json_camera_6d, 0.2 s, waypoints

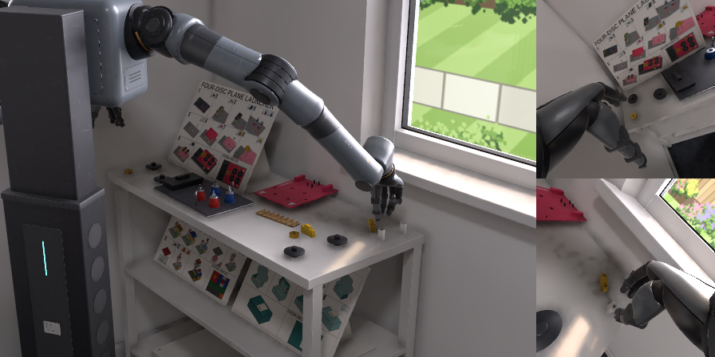R 296 88 2011, -1 94 35, 51 -30 81, 31, tips 17 23 123, 26 70 125, 6 70 124, -13 40 67. L -496 -158 2341, 0 94 34, -63 26 -73, 96, tips 17 13 122, 29 -106 123, 6 -107 125, -18 -107 121. Base. Camera 849, 0 -94 -34
{"right": {"position": [0.296, 0.088, 2.011], "rotation": [-0.862, -0.189, 0.471, 0.507, -0.295, 0.810], "gripper": 0.031, "thumb": [0.017, 0.023, 0.123], "index": [0.026, 0.070, 0.125], "middle": [0.006, 0.070, 0.124], "ring": [-0.013, 0.040, 0.067]}, "left": {"position": [-0.496, -0.158, 2.341], "rotation": [0.773, 0.217, -0.596, -0.634, 0.259, -0.728], "gripper": 0.096, "thumb": [0.017, 0.013, 0.122], "index": [0.029, -0.106, 0.123], "middle": [0.006, -0.107, 0.125], "ring": [-0.018, -0.107, 0.121]}, "base": [0.000, 0.000, 0.000]}

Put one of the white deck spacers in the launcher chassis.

{"right": {"position": [0.297, 0.096, 2.016], "rotation": [-0.863, -0.182, 0.472, 0.506, -0.296, 0.810], "gripper": 0.031, "thumb": [0.017, 0.023, 0.123], "index": [0.026, 0.070, 0.125], "middle": [0.006, 0.070, 0.124], "ring": [-0.013, 0.040, 0.066]}, "left": {"position": [-0.497, -0.159, 2.341], "rotation": [0.773, 0.217, -0.596, -0.634, 0.259, -0.729], "gripper": 0.096, "thumb": [0.017, 0.013, 0.122], "index": [0.029, -0.106, 0.123], "middle": [0.006, -0.107, 0.125], "ring": [-0.018, -0.107, 0.121]}, "base": [0.000, 0.000, 0.001]}
